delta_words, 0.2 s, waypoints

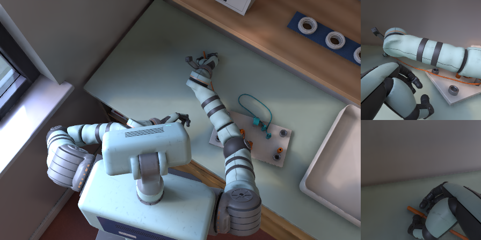R 105 1339 734, -30 68 67, 91 1 40, 8, tips 15 25 90, 15 54 92, 6 36 62. L 33 1266 399, 73 62 -30, -37 0 -93, 8, tips 15 -25 90, 15 -54 92, 6 -36 62. Base. Camera 1342, 1 95 33, 100 -1 0

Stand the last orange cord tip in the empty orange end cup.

R right 1 down 5 away 1 tipaway 0 open 1t500500500i500500500m500500500 L right 0 tipaway 0t500501500i500500500m500500500 B500500500
